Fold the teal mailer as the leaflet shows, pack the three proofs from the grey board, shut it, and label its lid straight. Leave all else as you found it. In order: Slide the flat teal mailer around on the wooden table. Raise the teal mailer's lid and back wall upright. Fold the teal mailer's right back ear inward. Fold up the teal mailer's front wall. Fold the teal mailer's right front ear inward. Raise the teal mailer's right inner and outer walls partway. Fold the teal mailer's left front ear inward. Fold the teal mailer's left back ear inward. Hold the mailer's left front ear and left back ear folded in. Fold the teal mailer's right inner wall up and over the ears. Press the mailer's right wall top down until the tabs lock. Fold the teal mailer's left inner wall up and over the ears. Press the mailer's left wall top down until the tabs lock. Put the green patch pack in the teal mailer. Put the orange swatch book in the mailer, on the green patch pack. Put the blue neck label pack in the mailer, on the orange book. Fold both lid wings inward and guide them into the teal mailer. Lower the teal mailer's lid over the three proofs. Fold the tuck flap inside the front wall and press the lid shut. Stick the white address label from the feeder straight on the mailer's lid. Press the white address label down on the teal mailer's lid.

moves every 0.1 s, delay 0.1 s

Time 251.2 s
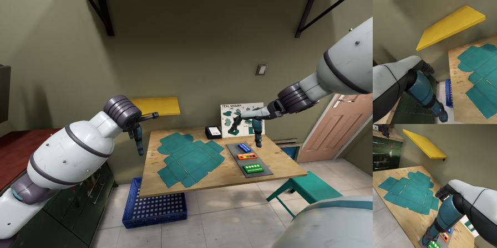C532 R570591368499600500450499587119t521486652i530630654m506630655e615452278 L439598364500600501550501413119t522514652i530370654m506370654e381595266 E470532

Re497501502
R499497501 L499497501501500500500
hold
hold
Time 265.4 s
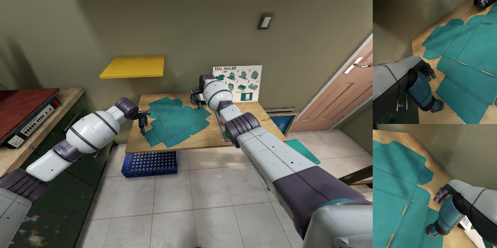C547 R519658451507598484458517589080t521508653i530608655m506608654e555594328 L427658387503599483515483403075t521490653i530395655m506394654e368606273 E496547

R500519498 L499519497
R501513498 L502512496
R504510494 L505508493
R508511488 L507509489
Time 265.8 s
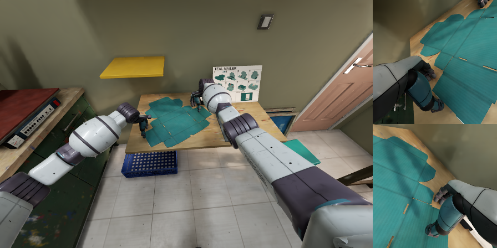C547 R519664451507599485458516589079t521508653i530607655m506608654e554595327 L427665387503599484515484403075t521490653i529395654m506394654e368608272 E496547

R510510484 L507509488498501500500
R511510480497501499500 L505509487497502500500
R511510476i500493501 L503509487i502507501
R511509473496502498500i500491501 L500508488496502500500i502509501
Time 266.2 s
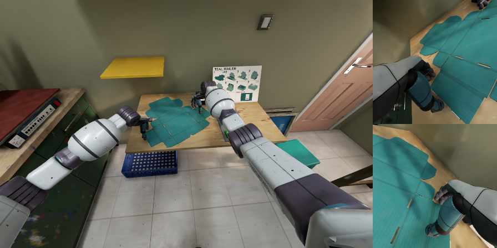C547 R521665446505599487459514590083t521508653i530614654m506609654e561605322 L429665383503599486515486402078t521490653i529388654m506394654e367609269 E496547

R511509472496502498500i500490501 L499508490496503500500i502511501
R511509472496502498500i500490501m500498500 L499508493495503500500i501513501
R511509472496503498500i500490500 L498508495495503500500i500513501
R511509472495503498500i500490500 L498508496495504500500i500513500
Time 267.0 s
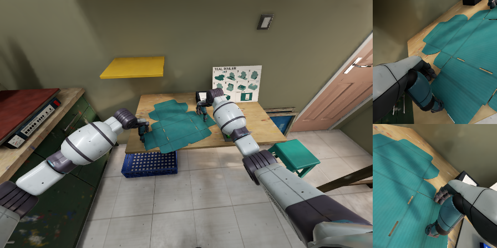C547 R529665425504599487465513593079t521508653i530607654m506608654e577625303 L428665379502599487508487401075t521490653i531396654m506394654e363608265 E496547

R510508472496503498500 L498508496496503500500i499505500
R509508472496503499500i500499501e516510483 L498508496496502501500i499503500
R508508472496503499500i500501501 L499508496496502501500i500501500m499501501
R508508471496503499500i500502501 L500508496496503501500i500499500
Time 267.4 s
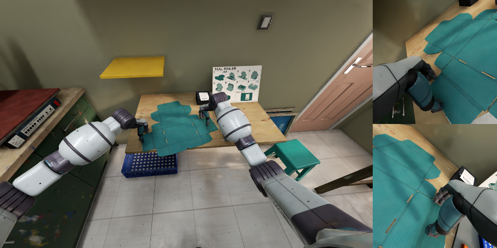C547 R533665413504599487469514594078t521508653i530603655m506609654e584631294 L427665378501599486503486401073t521490653i530401655m506393654e362607265 E496547

R507509471 L500508496496503500500i500499500m499502501
R507509471495502499500i501498500 L501508496496502500500i500498500
R506509471495503499500 L501508496497502500500i500498500m500503501
R507509471496503498500 L502509496497503500500i500497500
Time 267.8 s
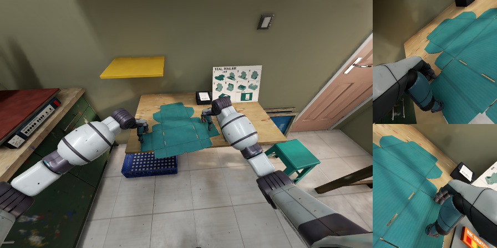C547 R536665401503599487473514595080t521508653i530609655m506609655e590635285 L427665378500599485500485401074t521490653i529398654m505393654e362607264 E496547

R507509470496503498500i500497500 L502508496496503500500
R507509471 L503508495496503500500i501497501m501503501
R506508473496502499500i500495500 L503509493496503500500
R505508475 L503509490i502499501
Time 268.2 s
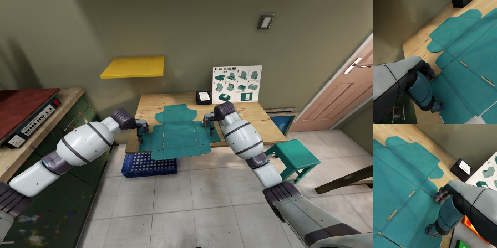C547 R538665390503599487476513596081t521508653i530610655m506608655e595639275 L427664377499599486496486401075t521490653i528395654m505395655e361606264 E496547

R503508477 L502509485e495497495
R502508478 L502509481496501500500i503503500m500500499
R501508478i499497500 L501509479i502506500
R500508483m500498500 L501509483i502508500m500499499
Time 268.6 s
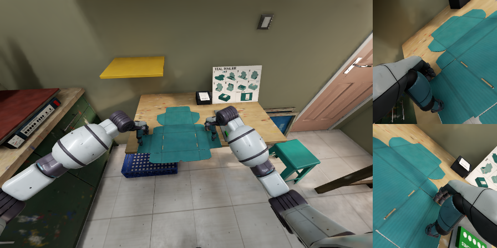C547 R540665380503599487478513597080t521508653i530607655m506609655e599641268 L428664372499599486495486401078t521490653i530388655m506396655e358605261 E496547

R500508491 L500509490i501510500m500499500
Ri500498500 Li500510500
R500508498496500499500 Li500510500
Li499510501
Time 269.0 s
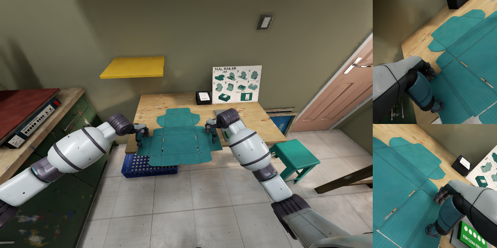C547 R540665377503599486478514597079t521508653i529608654m506608654e600642265 L428665368500599486494486401077t521490653i531390654m506395654e357605258 E496547

R503500502495502500500i501497500 L504500498497502501500i499510501
R508486510492506502500 L513486500498504501500i499510501m500499500
R509477517490509504500 L521478501500507502500
R505480518490511506500i500502500m500501500 L523482496502512502500i500498500
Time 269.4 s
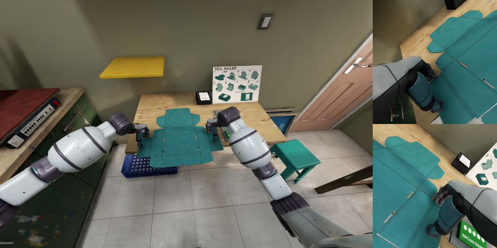C547 R541662377500598482482518597078t521508653i530605654m506607654e599641268 L431662367499599485492485401073t521490653i530400655m506394654e357604259 E496547

R501492515489513507500i500503500 L524495487503516502500i500494500
R499497513489514507500 L523499483505518502500i500494500
R499496513490515507500m500501500 L524500483506518502500
R499499513490515507500 L524502483505518501500
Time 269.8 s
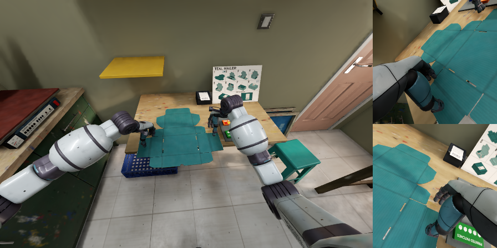C547 R542656384486594468497532595079t521508653i530608654m506608654e592638278 L440657364493599492471490405075t521490653i530396655m506394654e357603260 E496547

R499499513490514507500 L524502483505518501500i500499500
R499499513490514507500 L523502483505518501500e496496497
R499499512490514507500 L524501483506518501500
R499499512490514507500 L523501483506518502500
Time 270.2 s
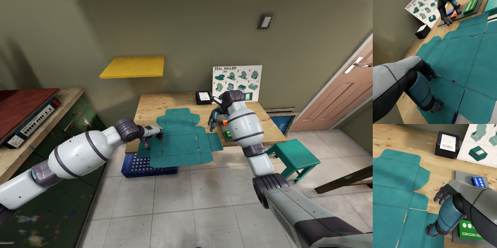C547 R540654389468585459512547588080t521508653i530608654m506608654e584636285 L450657357489599503447497415075t521490653i530395655m506394654e356603258 E496547

R498500512490514507500 L523501483505518502500
R499499513490515507500 L523501483505518501500
R499499512490515507500 L523501483505518501500
R499500511490514507500 L523501483505518501500
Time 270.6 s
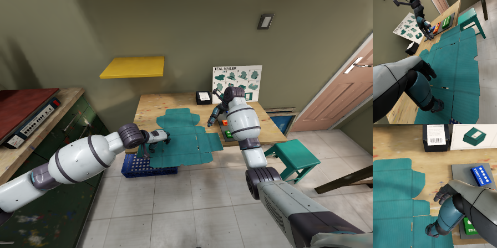C547 R539653395449574456524562575080t521508653i530608654m506608654e578634292 L461657351488598516426502433075t521490653i530395655m506394654e355602258 E496547

R498499512490514507500e494492511 L523500484506518501500
R499499512490514507500e503490511 L522501484506518502500
R499499511490514507500e501491510 L522501483505518502500
R499500511490514507500e497494508 L523501484505518502500
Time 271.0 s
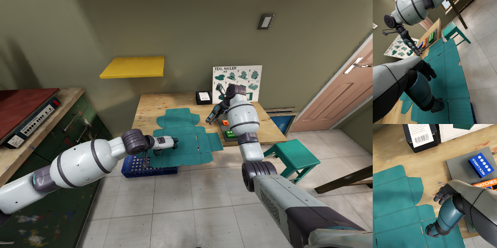C547 R538651400432560458531575559080t521508653i530608654m506608654e575630297 L471657344491596527411505455075t521490653i530395655m506394654e356602259 E496547

R498498511490515508500e501493508 L523504484505517501500
R498499511490515508500e502494506 L524508484504515501500
R499499511490514507500e497495506 L523512487503510500500
R498500510490514507500e499495505 L519518490501505500500
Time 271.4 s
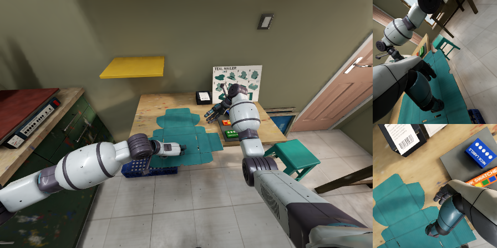C547 R536650405418545466532586539080t521508653i530608654m506608654e575627300 L481658338496593537402504479075t521490653i530395655m506394654e358603262 E496547

R496501510490514507500e502496503 L512521494
R494503509490515507500e499498502 L506518497
R491507508490514507500e499501499 L501518499
R488507507491514507500e498502499 L499516500
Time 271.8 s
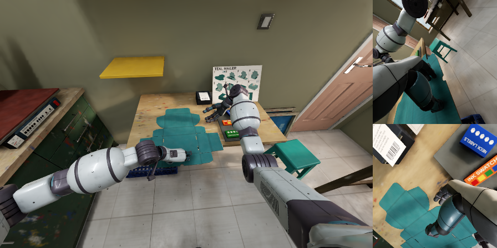C547 R534650410408532478528594518080t521508653i530608654m506608654e574625302 L487666335498593538401504483075t521490653i530395655m506394654e361608262 E496547

R484507506492512506500e497503497 L499513500
R477505503495508504500e498503497 L500507500
R470503500497504502500e498503497
R465502498e498503497
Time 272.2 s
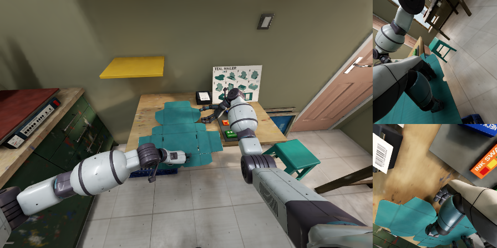C547 R527652413403522491522598503080t521508653i530608654m506608654e573626302 L487671335498593538402504483076t521490653i530395655m506394654e362609261 E496547

R462501497e497503498
R461501497e498502499
R470501497e496501499 Lt501500500
R486501499e497501499
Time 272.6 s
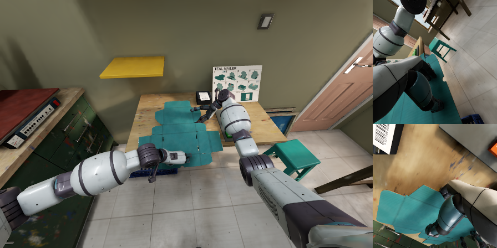C547 R511652412403521492521598502080t521508653i530608654m506608654e572627301 L487671335498593538402504483076t521490653i530395655m506394654e362609261 E496547

R497500500e499500499
hold
hold
Lt500499500
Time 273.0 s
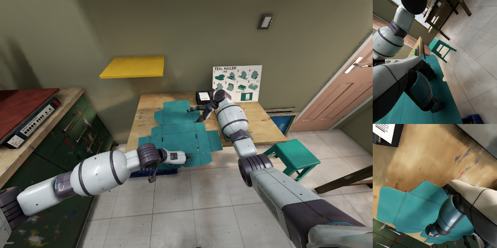C547 R507652412403521492521598502080t521508653i530608654m506608654e571627301 L487671335498593538402504483076t522490653i530395655m506394654e362609261 E496547

L500501500
R500501500
hold
hold
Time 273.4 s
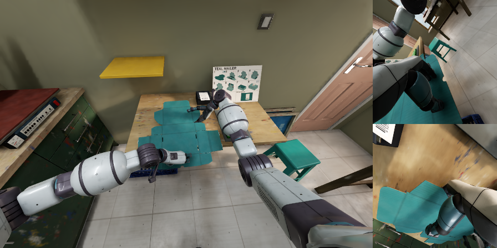C547 R507652412403521492521598502080t521508653i530608654m506608654e572627301 L487671335498593538402504483076t521490653i530395655m506394654e362609261 E496547

hold
L500492501
L500483502
L500477510502500500500
L501478520504500500500
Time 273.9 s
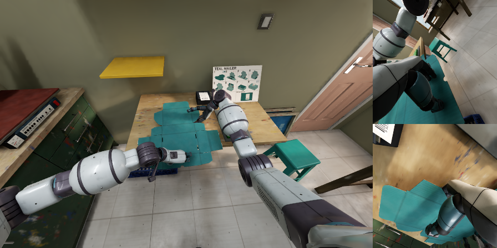C547 R507652412403521492521598502080t521508653i530608654m506608654e571627301 L487667336498593538402505483075t522490653i530395655m506394654e362608261 E496547

L503483533509500501500
L505490542514499501500
R501501500501500500500 L506496547517499502500
R501500499502500501500 L507500546518499502500
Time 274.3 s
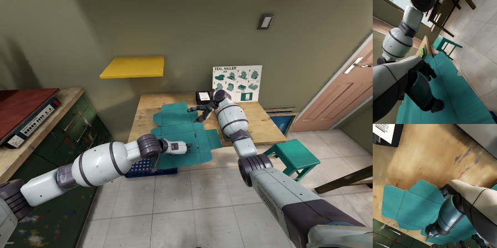C547 R507652412403521492521598502080t521508653i530608654m506609654e571627301 L488660349497587549402506483075t522490653i530395655m506394654e364608266 E496547

R501499496505499502500 L506507538515499501500
R501499493508497502500 L504514528510499501500e513512502
R501499490511496503500 L502517517506500501500
R501499489513496504500 L501517510
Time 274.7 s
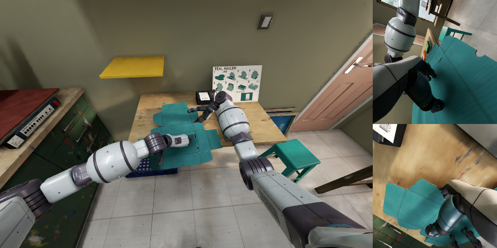C547 R507652410402520492519598510080t521508653i530608654m506608654e573630298 L490662366494576565402507483075t522490653i530395655m506394654e371614268 E496547

R503499489513496505500 L500517504501499501500
R504497489513495507500 L499515503t501500500
R505495489512493511500i499499501m499496500
R506493488511492513500 L498512503i501499500
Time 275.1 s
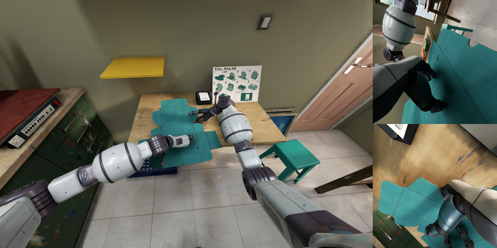C547 R509651406402515488511595530082t521508653i530609654m506612655e576636291 L491666369494574567402507483076t519491653i529395655m506394654e374616269 E496547

R507492487510491513500m499494500 Lt504499501
R507492486511491512500 Li502498500
R506492485512490511500i500498500m499493499 Lt506498501
R506494483512489510500i500499499m499492499 Li503498500
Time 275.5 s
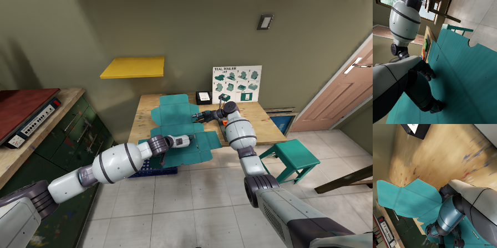C547 R511647400403501477490588546082t521508653i529608655m506612655e577639285 L491666369494574567402507483076t518491653i528395654m506394654e374617269 E496547

R506496482513489508500i500500499m499492499 Lt507498500
R506497482513489507500m499493500
R505499481514489506500m499493500 Lt508498500i503498500
R504501480515490504500 Li503499501
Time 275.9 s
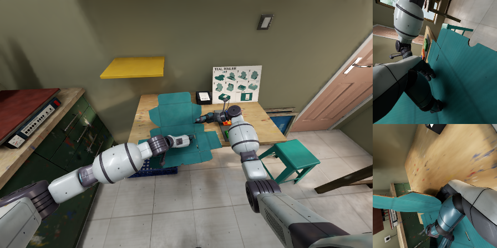C547 R514645391408495462472575560080t521508653i529608654m506609654e578641281 L491666369493573568402507483076t519490653i529394654m506394654e374617269 E496547

R503503479516493501500 Lt508498501i504499501
R502504479517495499500 Lt509498501
R502507479517496497500m498498499
R502508480518497497500m498499499 Lt509498501
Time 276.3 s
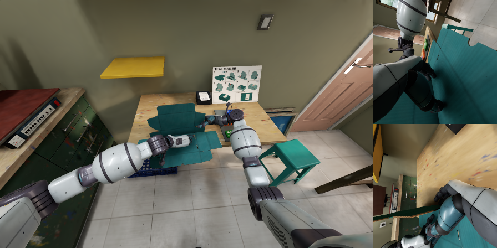C547 R515646382412505452463557573078t521508653i529608654m506605654e579645275 L490666369494573568402507483076t520490653i530395654m506394654e374617269 E496547

R501510480518498498500m498500500
R501511481518498498500m499501500 Li503498501
R501512483516499499500 Lt509498500
R501512486514499500500m499501500 Lt510498500
